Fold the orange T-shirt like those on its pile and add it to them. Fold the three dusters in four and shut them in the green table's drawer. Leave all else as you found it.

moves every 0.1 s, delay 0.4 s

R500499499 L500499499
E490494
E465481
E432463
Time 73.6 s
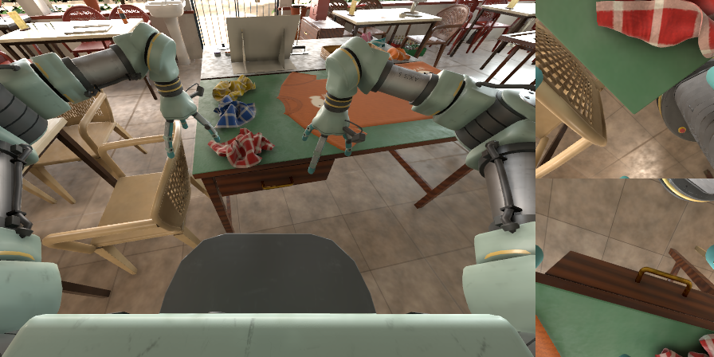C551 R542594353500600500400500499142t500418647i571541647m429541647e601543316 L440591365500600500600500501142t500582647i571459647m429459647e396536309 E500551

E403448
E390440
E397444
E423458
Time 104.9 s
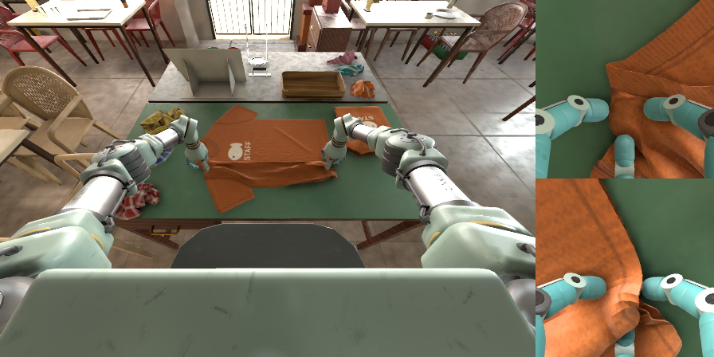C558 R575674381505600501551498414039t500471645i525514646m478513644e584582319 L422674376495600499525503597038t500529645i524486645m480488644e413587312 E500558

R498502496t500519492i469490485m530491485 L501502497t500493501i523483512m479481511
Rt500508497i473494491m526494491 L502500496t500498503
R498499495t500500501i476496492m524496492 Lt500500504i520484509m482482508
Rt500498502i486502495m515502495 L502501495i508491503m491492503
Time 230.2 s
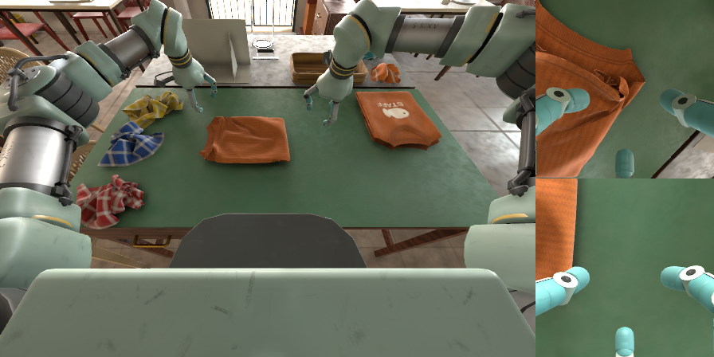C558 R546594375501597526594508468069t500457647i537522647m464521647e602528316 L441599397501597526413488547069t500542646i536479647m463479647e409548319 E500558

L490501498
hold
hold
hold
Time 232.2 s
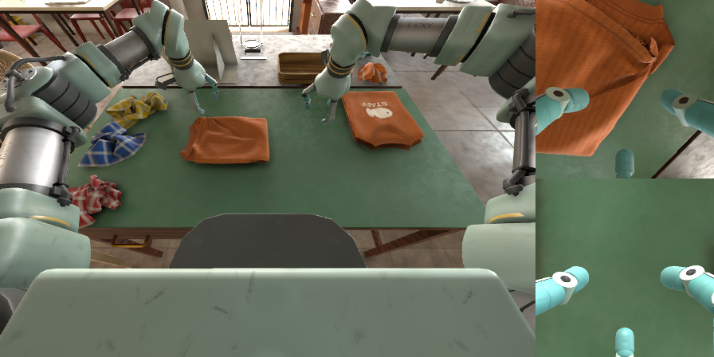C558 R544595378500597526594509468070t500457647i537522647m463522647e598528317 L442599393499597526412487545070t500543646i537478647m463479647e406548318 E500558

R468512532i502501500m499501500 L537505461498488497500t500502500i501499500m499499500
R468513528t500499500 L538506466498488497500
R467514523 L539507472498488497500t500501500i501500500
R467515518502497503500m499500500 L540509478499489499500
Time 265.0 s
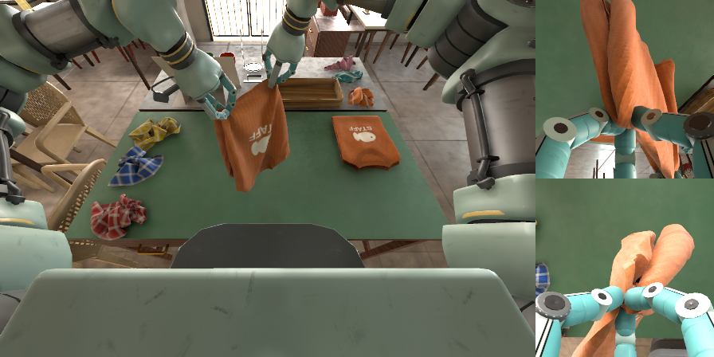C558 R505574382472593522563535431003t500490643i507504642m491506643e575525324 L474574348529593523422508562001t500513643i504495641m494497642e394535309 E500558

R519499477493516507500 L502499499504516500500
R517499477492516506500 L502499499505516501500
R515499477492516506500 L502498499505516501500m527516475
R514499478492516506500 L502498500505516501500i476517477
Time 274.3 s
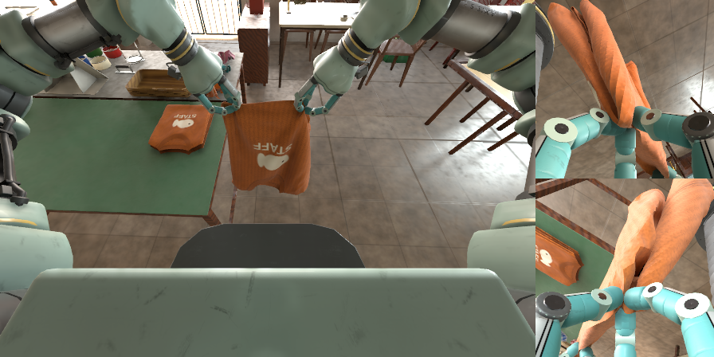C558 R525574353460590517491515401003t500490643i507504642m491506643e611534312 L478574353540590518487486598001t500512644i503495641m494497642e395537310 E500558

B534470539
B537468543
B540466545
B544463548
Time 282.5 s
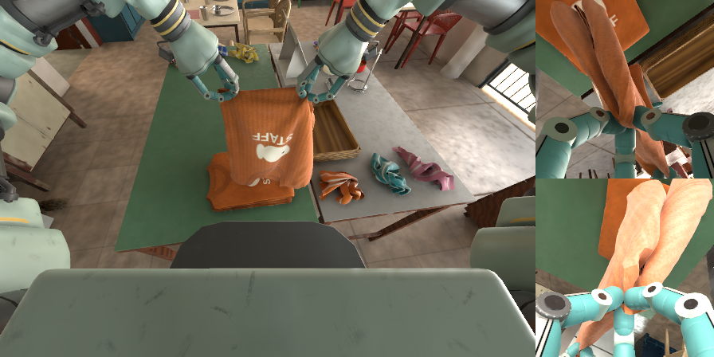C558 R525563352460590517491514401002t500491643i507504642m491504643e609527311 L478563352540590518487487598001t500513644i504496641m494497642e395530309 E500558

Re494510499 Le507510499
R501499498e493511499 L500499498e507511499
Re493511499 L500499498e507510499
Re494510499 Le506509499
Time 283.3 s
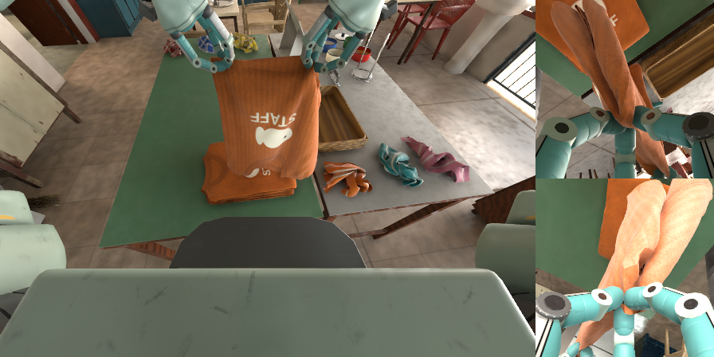C558 R525546352460590517491514401002t500491643i507504642m491504643e605517309 L478546352540590518487487598001t500513644i504496641m494497642e398520308 E500558

hold
hold
hold
hold
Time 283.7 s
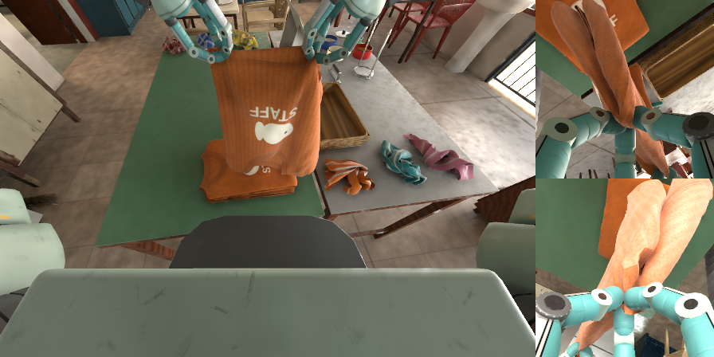C558 R525543352460590517491514401002t500491643i507504642m491504643e604516309 L478543352540590518487486598001t500513644i504496641m494497642e399518308 E500558

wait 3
R497499496500502500500 L497500500501502501500
R493499494499503501500 L493500503502505501500
R488499490498506501500 L488500506503508502500
R484499488497507502500 L484499508503511502500
R481499486497509502500 L482499509504513503500
R479499486497509502500 L482499510504513503500
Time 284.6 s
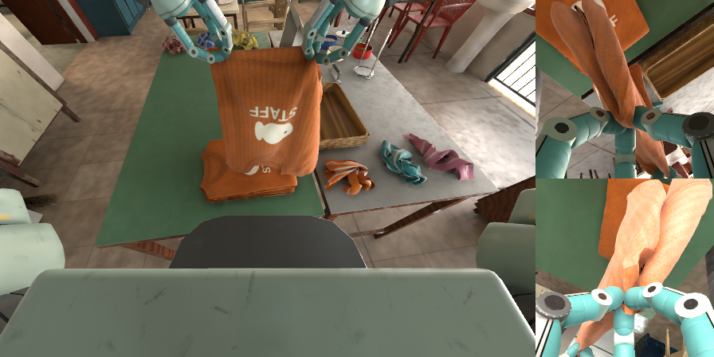C558 R524543352460590517490514402002t500491643i507504642m491504643e604516309 L477543352540590518488486598001t500513644i504496641m494497642e399518308 E500558

R479499486497510502500 L483499510505513503500
R479499486497510503500 L483499510505513503500
R478499487497509503500 L483498510505514503500
R478499487497509503500 L484499510504514503500
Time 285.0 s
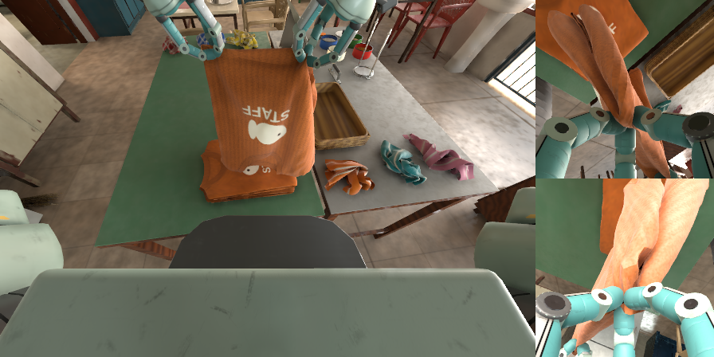C558 R519543349460590518482511402002t500491643i507504642m491504643e602515310 L472543355540590516501482598001t500513644i504496641m494497642e398518307 E500558

R478499488497509502500 L485499510504514503500
R478498488497510502500 L485499510505514503500
R478498488497510502500 L486499509505513503500
R477498489498510502500 L486499508505513504500
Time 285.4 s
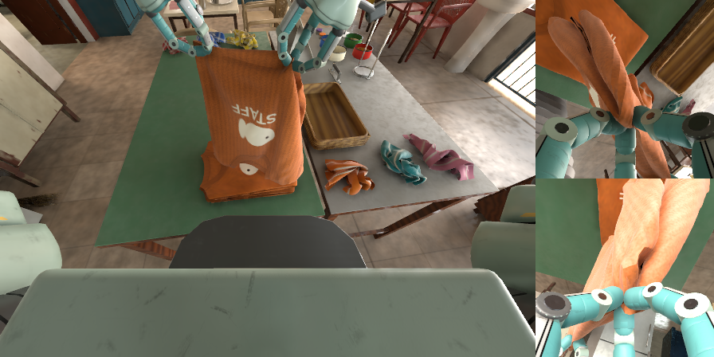C558 R512543345459589519471507405002t500490643i507504642m491504643e599515312 L467543359539591514516478596000t500513644i504496641m494497642e397517306 E500558

R477499489498510503500 L487499508505513504500
R476499490497510503500 L488499509506513504500
R476499490497510503500 L488499509506513504500
R475499490497510503500 L489499509506513504500
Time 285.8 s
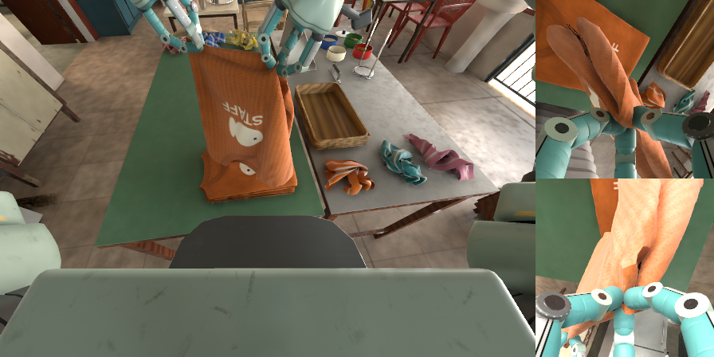C558 R505543341460589520460503408002t500490643i507504642m491504643e594514314 L462543362538591513532474591000t500513644i504496641m494497642e397517306 E500558

R475499490498510503500 L489499509506513504500
R475499490498510503500 L489498509506513504500
R474499490498510503500 L489499508506513504500
R474499490497510503500 L489499508506513505500
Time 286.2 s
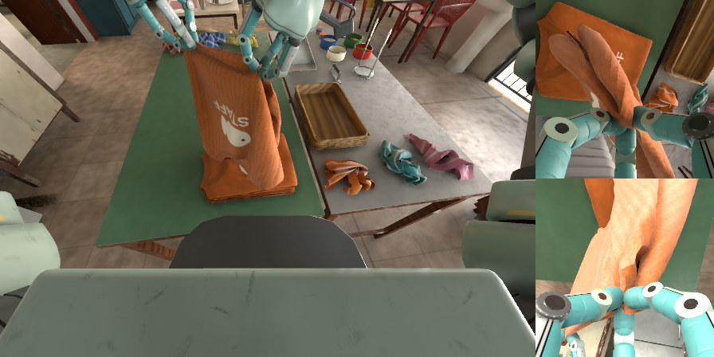C558 R497543339460589522450499413002t500490643i507504642m491504643e587513317 L458544366536592513546470584000t500513644i504496641m494497642e397516306 E500558

R474499491497510503500 L490499507507512504500m528515475
R474499491497510503500 L491499507507512504500
R474499491498510502500 L492499506506513504500
R474499492498510502500 L492499506506513504500
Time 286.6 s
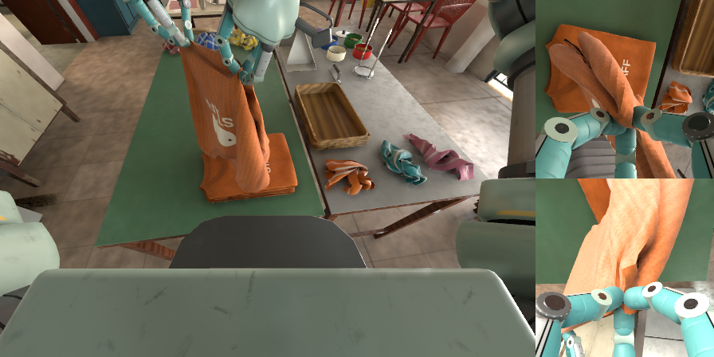C558 R488543336460588525441495420002t500490643i507504642m491504643e580511318 L454544369534593513559468574000t500513644i503496641m494497642e398514306 E500558

R474499492497510503500 L493499505506513505500
R475499493497510503500 L494499504506513505500
R475499493496510504500 L495499504506512505500
R475500494496511504500 L495500504506512505500
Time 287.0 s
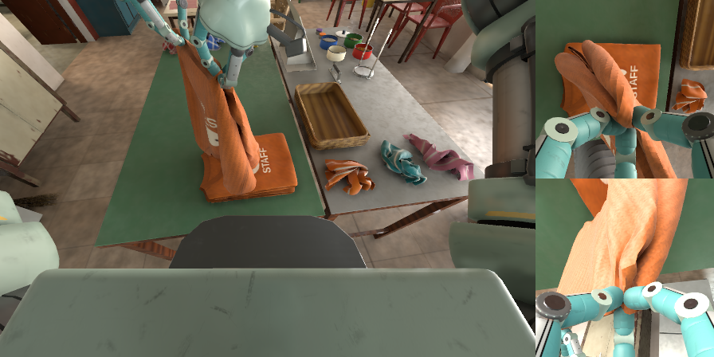C558 R479543334460588527432491427002t500490643i507504642m491504643e572510320 L450544372532594515571466562000t500513644i503496641m494497642e398514305 E500558

R475501494495511504500 L495500503506512505500
R475501494495511504500 L495501503506513506500
R475501494495511504500 L496501502505513506500
R474502494495511504500 L497502502505513506500
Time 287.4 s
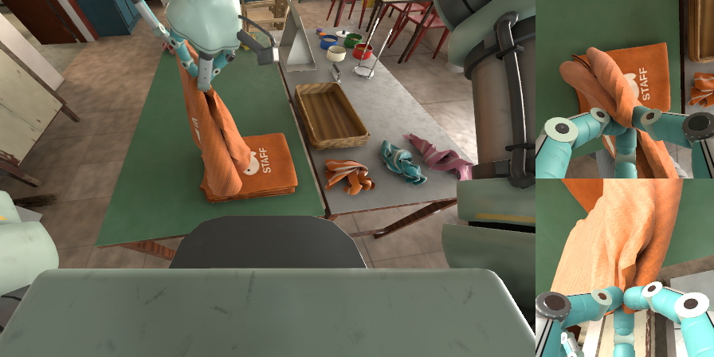C558 R471544332460588528425486436002t500490643i507503642m491504643e563509321 L448544373529594517580466549000t500513644i503496641m494498642e399513305 E500558

R474502494495511504500 L498502502505513505500
R475503494495511504500 L498502501506512505500
R479502495496509503500 L498502500505511504500
R484501496497507502500 L498501500504508504500
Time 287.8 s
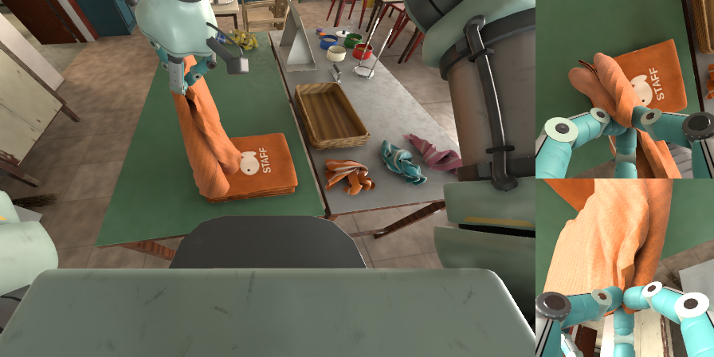C558 R462544330460587528418479447002t500490643i507503642m491504643e554509321 L446545375526595518589469535000t500513644i503496641m494498642e399512305 E500558

R491500497m528485476
R496499497499502501500
R500499498 L502499499
hold
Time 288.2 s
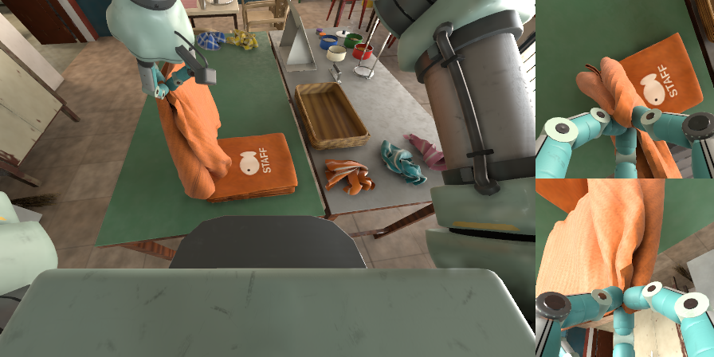C558 R454546329460588528413474458002t500490643i507503642m491504643e546510320 L445546376524595520594472521000t500513644i503496641m494498642e399512305 E500558

hold
L501498499500500500500
hold
hold
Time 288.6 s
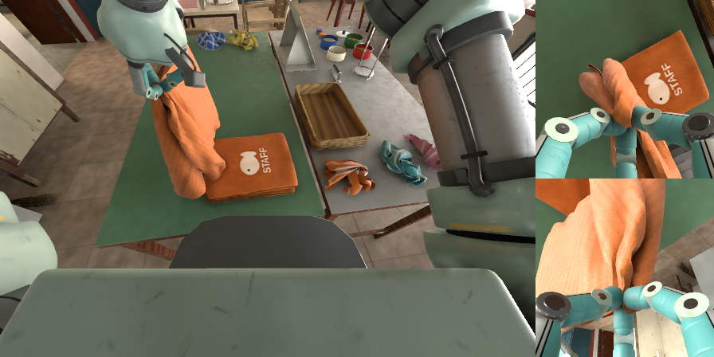C558 R452546329460588528412473461002t500490643i507503642m491504643e543510320 L445546376522595521595474518000t500513644i503496641m494498642e399512305 E500558

hold
hold
hold
hold
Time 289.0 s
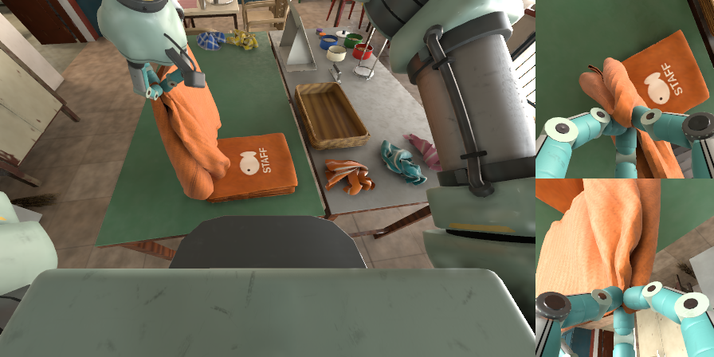C558 R452546329460587528412473461002t500490643i507503642m491504643e543510320 L445546376523595520595474517000t500513644i503496641m494498642e399512305 E500558

hold
hold
hold
hold
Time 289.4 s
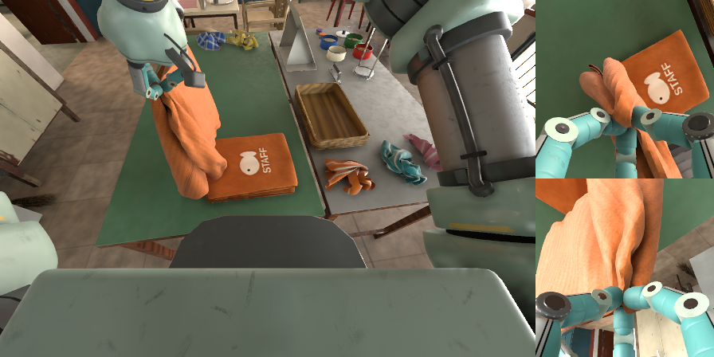C558 R452546329460587528412473461002t500490643i507503642m491504643e543510320 L445546376523595520595474517000t500513644i503496641m494498642e399512305 E500558

hold
hold
hold
hold
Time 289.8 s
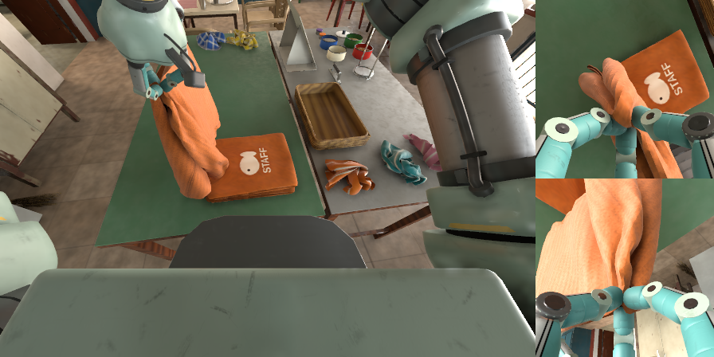C558 R452546329460587528412473461002t500490643i507503642m491504643e543510320 L445546376523595520595474517000t500513644i503496641m494498642e399512305 E500558

hold
hold
hold
hold
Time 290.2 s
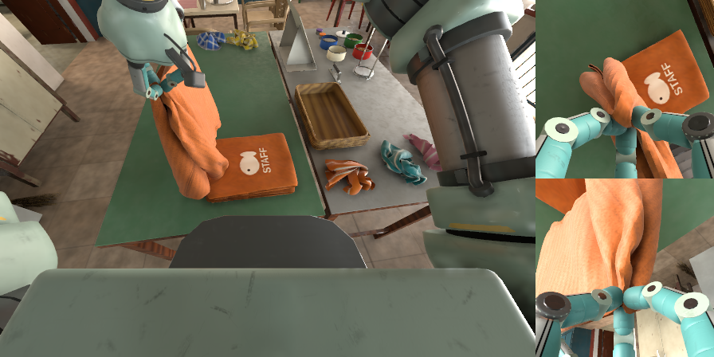C558 R452546329460587528412473461002t500490643i507503642m491504643e543510320 L445546376523595520595474517000t500513644i503496641m494498642e399512305 E500558

hold
R501501498 L501501499
R501504499 L500505500
R500509499 L500509500
R500513500 L499513501
R500515500 L500515501501500500500
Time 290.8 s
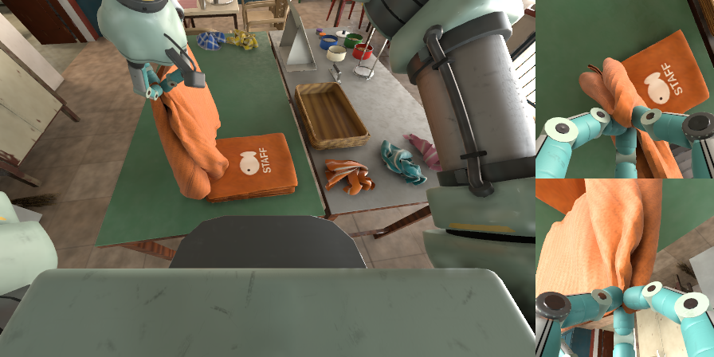C558 R452546329460587528412473461002t500490643i507503642m491504643e543510320 L445546376523595520595474517000t500513644i503496641m494498642e399512305 E500558

R502516500 L501516501
R507516500 L507516501501499501500
R513516500 L513516501501499502500
R521516501500499501500 L521515501
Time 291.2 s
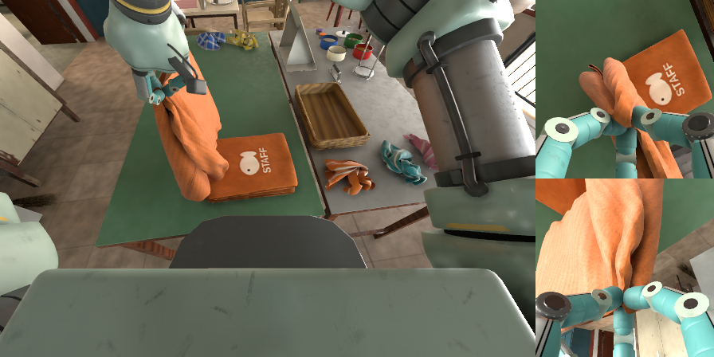C558 R451549329460587528412473461002t500490643i507503642m491504643e543512321 L444550376523595520595474517000t500513644i503496641m494498642e398514305 E500558

R528516502 L528515502501500502500
R533516503 L533515503502499502500
R536516503500500501500 L535516504502499503500
R535517503 L535517503
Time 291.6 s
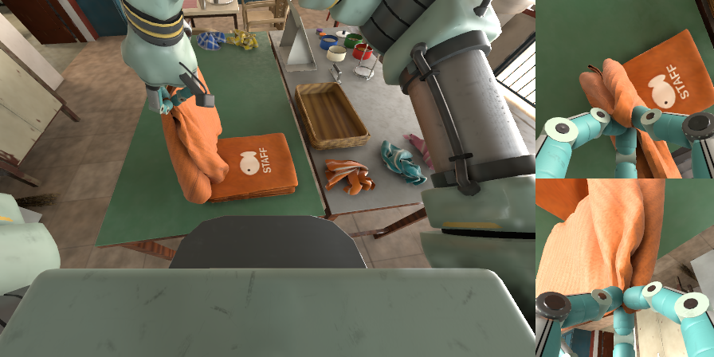C558 R453555330460587528412473461002t500490643i507503642m491504643e544515323 L446555377521595521595475517000t500513644i503496641m494498642e398517306 E500558

R533518502 L533518503501499502500
R531520502 L531520502501499502500
R529521501499499500500 L529520502502500502500
R528522501 L527522502502500502500
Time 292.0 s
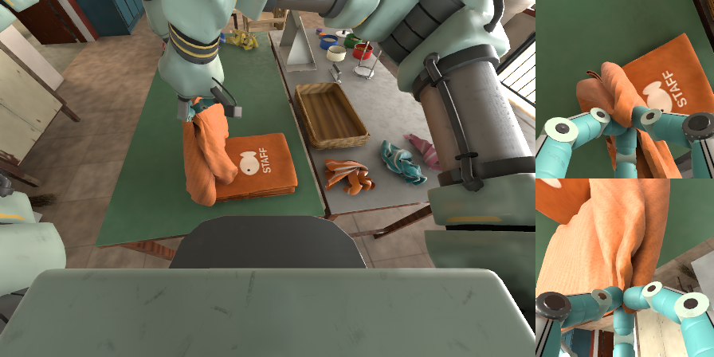C558 R463560332459587528413471461002t500490643i507503642m491504643e553520325 L456561378519596522596477517000t500513644i503496641m494498642e402519310 E500558

R527523501 L526522503502500502500
R527524502 L526523503501499502500
R526525502 L526524502501499502500
R526526502 L526525502502499502500
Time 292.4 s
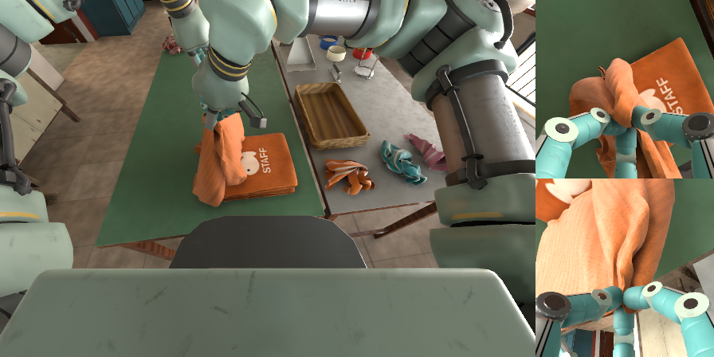C558 R472567333459587527413471461002t500490643i507503642m491504643e563526327 L465568380516596523596479517000t500513644i503496641m494498642e407521314 E500558

R526527501499499501500 L525527502502500502500
R526528501 L524528502502500502500
R525529501 L524529502501500502500t500475484
R525531501 L524529503501499502500
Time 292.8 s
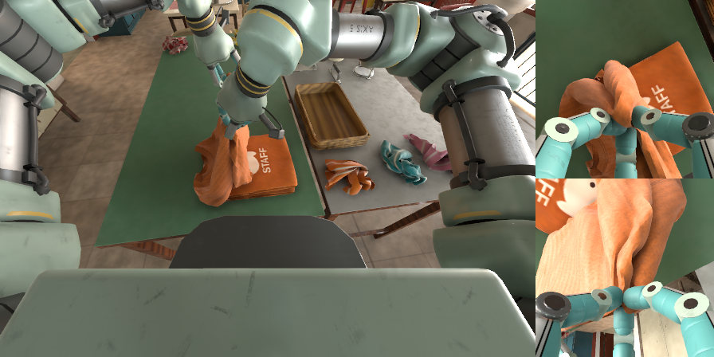C558 R480575334458587527413470461002t500490643i507503642m491504643e572532327 L473576381514596525597481518000t500513644i503496641m494498642e413525318 E500558

R524531502 L523529502501499502500
R520527501e523518493 L519526502
R516521500e517516495 L515520501502500501500
R510513499e510510496 L509512500
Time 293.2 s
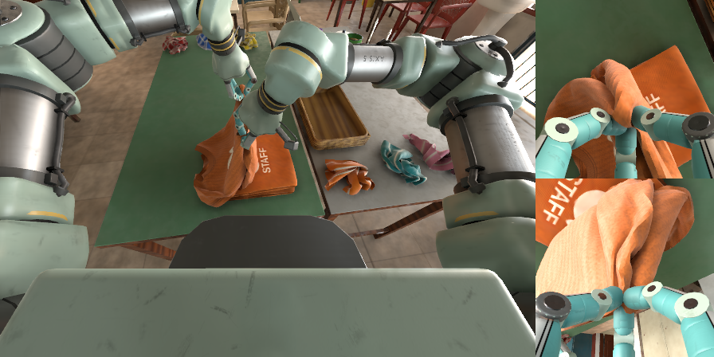C558 R488584335457587526413469461002t500490643i507503642m491504643e581540326 L481585382512596526597483517000t500513644i503496641m494498642e418529321 E500558

Re506507498
L501501499
hold
hold
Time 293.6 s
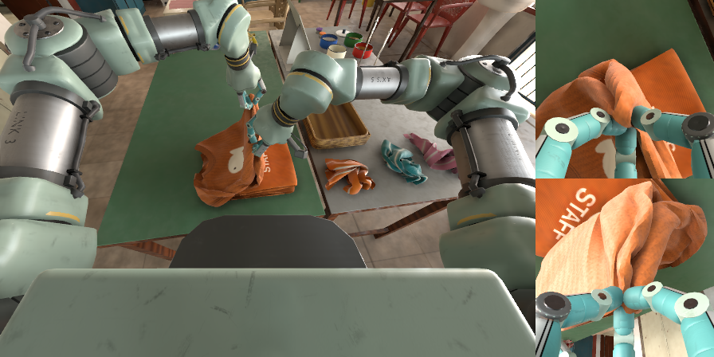C558 R494592336457587526413469461002t500490643i507503642m491504643e588546324 L487593383510596527597485518000t500513644i503496641m494497642e424534324 E500558

hold
hold
hold
hold
hold
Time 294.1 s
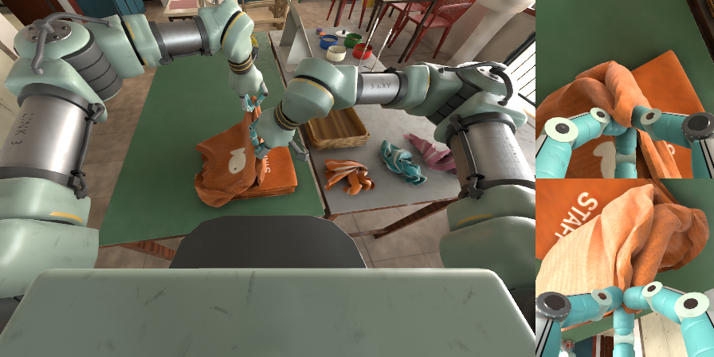C558 R495594336457587526413469461002t500490643i507503642m491504643e589548323 L488595383510596528597485518000t500513644i503496641m494497642e425535324 E500558

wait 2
R503502498499500500500 L502501499500499501500
R507506499 L506505500
R512512499 L511511501501499502500
R517516499 L515515501501500503500
R519519499499500501500 L517517501501500503500
R520520499 L519518501501500503500
R519520499 L518519501501499503500
R519520499499501500500e519513489 L518520502502499503500
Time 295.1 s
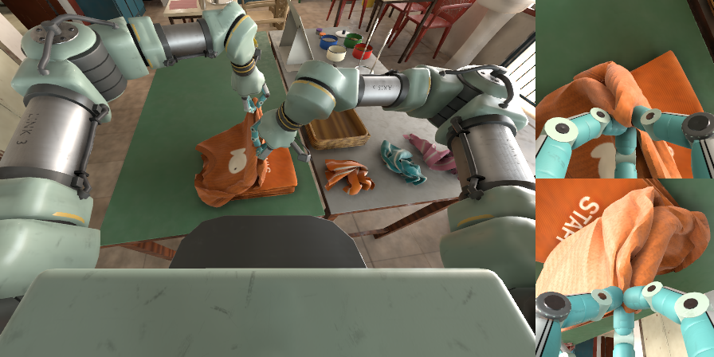C558 R496596337457587525413469461002t500490643i507503642m491504643e591549323 L489596383509596528597486518000t500513644i503496641m494497642e427536325 E500558

R519521500e518513489 L517520502502499503500
R518521500499501500500e519514488 L517520502502500503500
R518522499e517515488 L517520501501500503500
R518521499499500501500e517513487 L517520502502499503500
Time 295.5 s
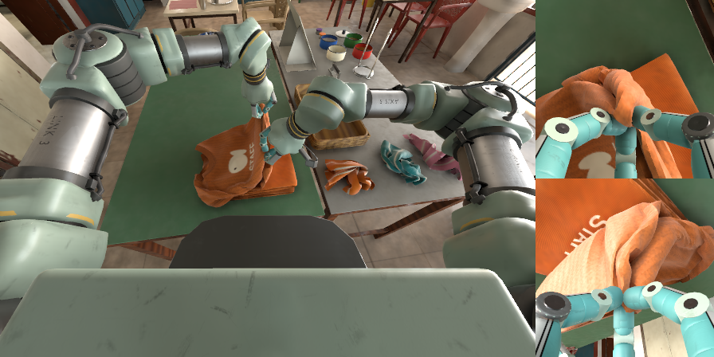C558 R502602337456587525414467462002t500490643i507503642m491504643e597555320 L495603384506596528598489518000t500513644i503496641m494497642e434539327 E500558

R518522499e518515486 L516521501502499503500
R518522499499500501500 L516521501502499503500
R517522499498500500500 L516520502501499504500
R517522499498500500500 L515521502501499504500
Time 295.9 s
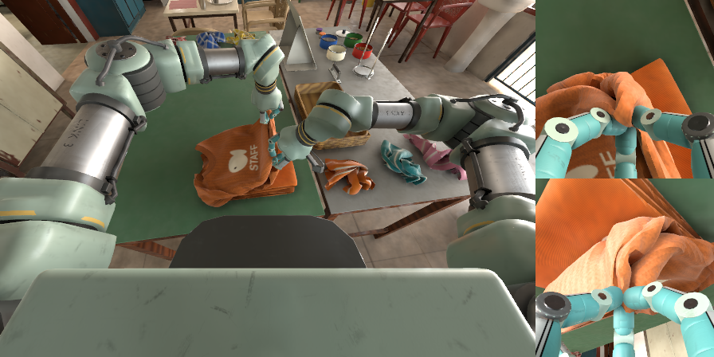C558 R508609338456587525413467463002t500490643i507503642m491504643e603558316 L501609385502596530598492519000t500513644i503496641m494497642e442543328 E500558

R516523499498499501500 L515521501501499505500
R516523498498499501500 L515521501502499505500
R516523498498499501500 L515521501502499505500
R516522498498499501500 L514521501502499505500
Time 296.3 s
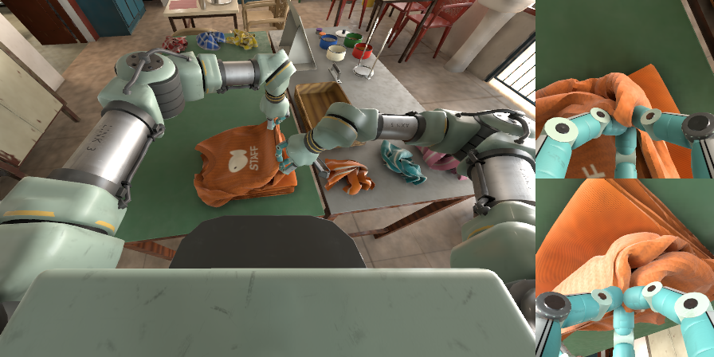C558 R514617338456586524413465464002t500490643i507503642m491504643e609564311 L507618386498595531598496520000t500513644i503496641m494497642e452548328 E500558

R513520498498499501500 L511518501502500505500
R510516498 L508514501501500504500
R506510498 L504508501
hold
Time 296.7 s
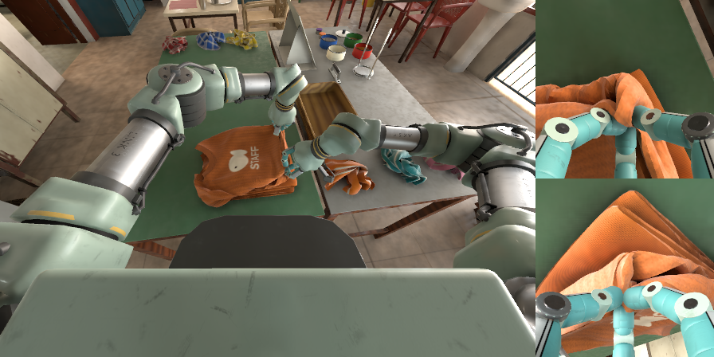C558 R519623339454586522414464464002t500490643i507503642m491504643e613567307 L512624386493595531598501520000t500513644i503496641m494497642e460552327 E500558

hold
hold
hold
hold
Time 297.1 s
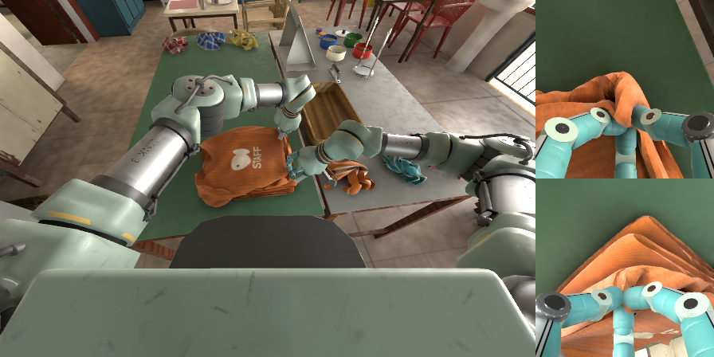C558 R522629339453586520415462464002t500490643i507503642m491504643e615570304 L515630387488594532598505520000t500513644i503496641m494497642e467556326 E500558

hold
hold
L498499500
hold
Rt500521486i476487481m526486479 Lt500478487i479514482m525514480
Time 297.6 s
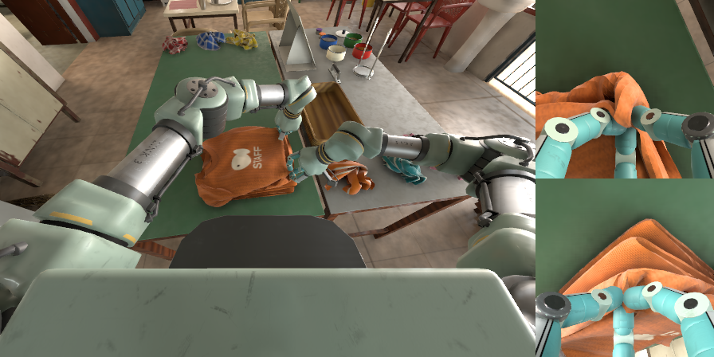C558 R523630339453586520415462464002t500490643i507503642m491504643e616571304 L516630387488594532598505520000t500513644i503496641m494497642e468556326 E500558

Rt500520488i478488483m524487481 Lt500480488i481513484m523512482
R499501497t500518490i480489486m522489484 L498500500t500482490i484511487m520511485
Rt500508496i490495495m512494493 Lt500491495i494506495m510505494
Rt500495501i504503502m497503501 Lt500503501i508497503m495496502
R500500498t500490502i509506504m492506503 Lt500506502i513494505m489493504
Rt500490503i511507505m492507504 Lt500507503i514494505m488492505
Ri508505503m492506503 Lt500506502i510496503m488493504
Rt500495501i505503501 Lt500505500i506497501m489494502
Rt500498500 Lt500502499m491495501
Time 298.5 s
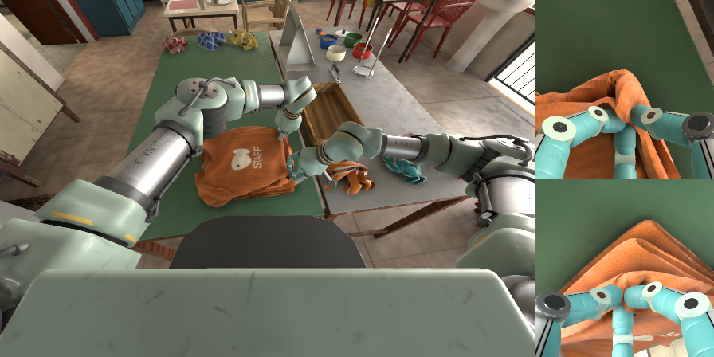C558 R522630339453586520415462464006t500488644i509504643m489504644e615571304 L516630387488594532598505520005t500514645i507494643m492496643e468556326 E500558

R499499499m499500500 Li501499500m492496501
hold
Rt500497499i502502500m498501499 Lt500503500i502499500m493496501
hold
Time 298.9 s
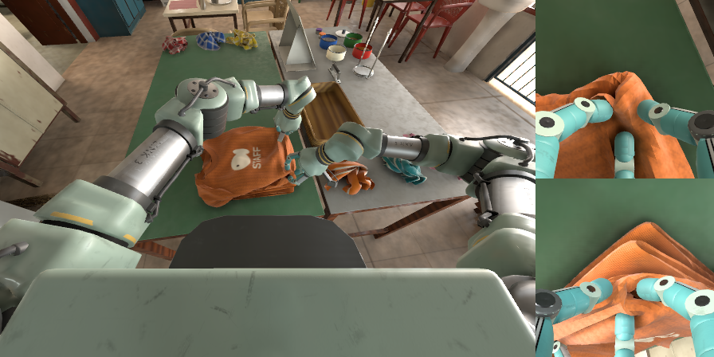C558 R523630339453586520415462464027t500478647i518510647m481511647e616571304 L515630387488594532598505521027t500522647i518489647m481489646e468557326 E500558

Rt500498500i502501500
Rm499501500
Rt500497500i503501500m497502500 Lt500503500i503498500m493497501
Rt500497500
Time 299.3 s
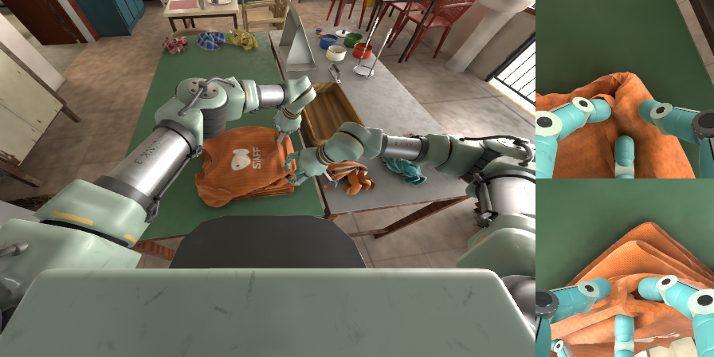C558 R523630339453586520415462464030t500477646i520512646m480511647e616571304 L515630387488594532598505521032t500523646i519488647m478487646e468556326 E500558

Rm498501500 Li503499500m494497502
hold
R500499499t500497500i503502500m498501500 L499500499t500503500i503499500m493497502
R502499498 L501500499
R505499498t500496500i504503500m496503500e505496497 L505500501t500505500i505497500m490495501
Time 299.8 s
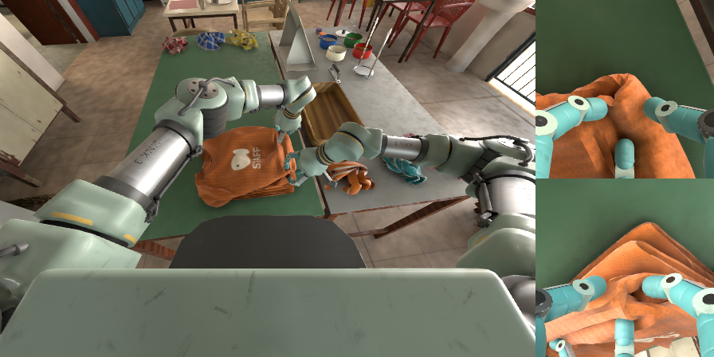C558 R523630339453586520415462464038t500473646i523513647m476513646e615571304 L515630387488594532598505521039t500527646i523486646m475485646e468556326 E500558

R509499497t500497500i503502500 L509500503m490495501
R511498496t500495500i504502500m495503500 L511499504501500499500t500505500i505497500m488495501
R511497495i503502500 L509498504501500498500m489497501
R509490494t500495500i505503500m495502500 L505492504502501496500t500505500i504498500m487498500
R506480494m497502500 L500483504503501493500i503498500m489500500
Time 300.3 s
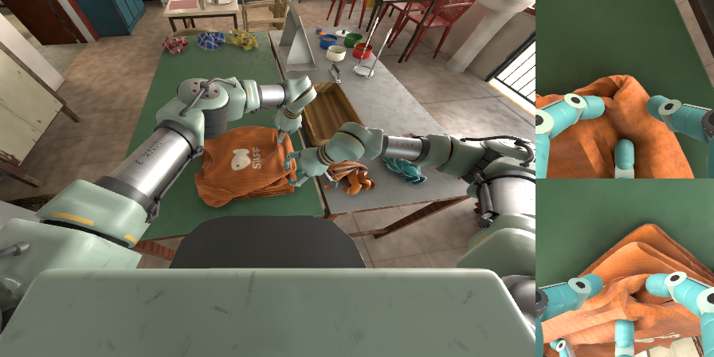C558 R523630339453586520415462464044t500470646i526515647m474515646e616571303 L516630388488594532598505521044t500530646i525485646m474484647e470557325 E500558

R504471494t500495500i505503500m496502500 L496472504504501491500t500505500i505497500m489500500
R502464493m497502500 L492463505504501490500m494501500
R500461492500497498500t500496500i503502500m496502500 L489460505502500490500t500503500i504498500m502501500
R498461491500493494500e495471511 L487461505498497491500i502499500m507501500
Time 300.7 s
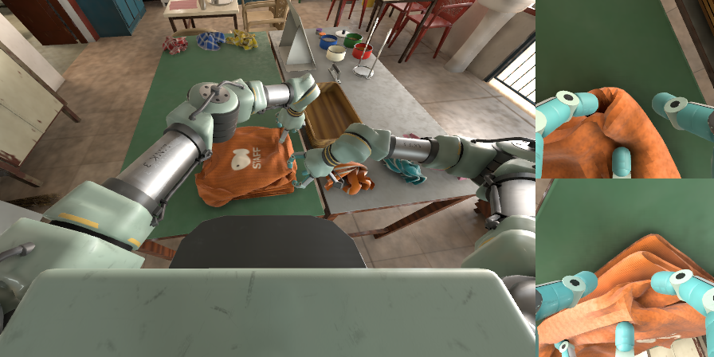C558 R527630338453586520415462464054t500465646i530518647m470518646e619569301 L519630390489594533598504520058t500536646i530483646m466477647e474558324 E500558

R494464491500490491500t500497500i502501500m497502500e488467518 L482463505494494492500t500503500i502499500m506500500
R489465491500488489500i502501500 L476464505491493493500i502499500
R484466490499487489500t500497500i503501500m497502500 L468465505490492493500t500503500i503498500m500499500
R480465489499487489500m498501500 L461465504490492493500
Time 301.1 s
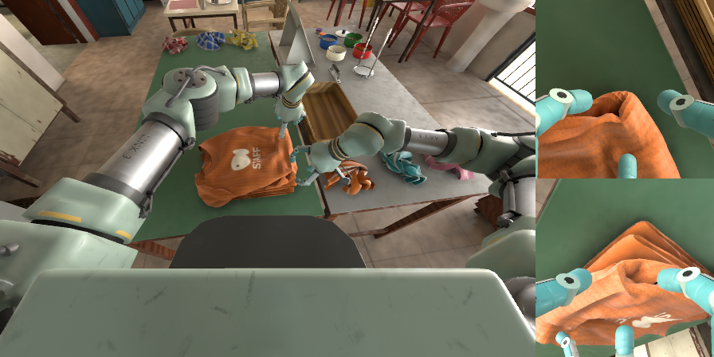C558 R528620336453586520415462463064t500460646i535520647m466520646e621564300 L518620391499593536598494520070t500540646i535480646m457478647e463551327 E500558

R476465487499487488500t500497500i503502500m497501500 L454465504491492493500t500503500i503498500m498499500
R472465486500487488500t500498500m498501500 L449465503491492493500i502499500
R468465486500486488500t500497500i503502500m497502500 L444465503491492493500t500503500i503499500m497499500
R465466485500486489500 L439465503490492493500i502499500m498499500
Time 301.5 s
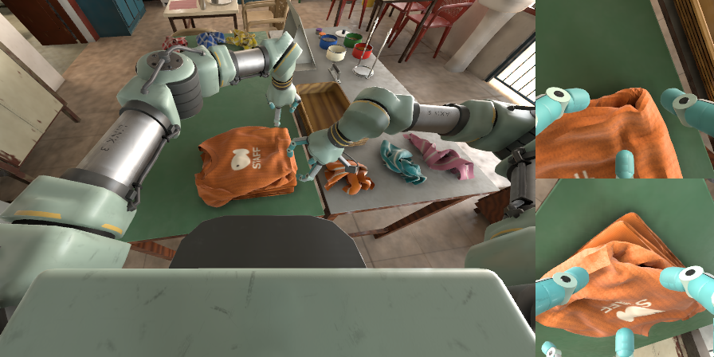C558 R526608333461591515416471453069t500457646i537521647m463521646e616553306 L511609393505596529595487527070t500543646i537479646m462478647e456545328 E500558

R466468486500488490500t500498500i502501500 L440468502491492493500t500502500i502499500m498499500
R470473488500490491500 L448473501492494494500
R478481491500493494500 L462481500495496496500
R487489494 L479489499
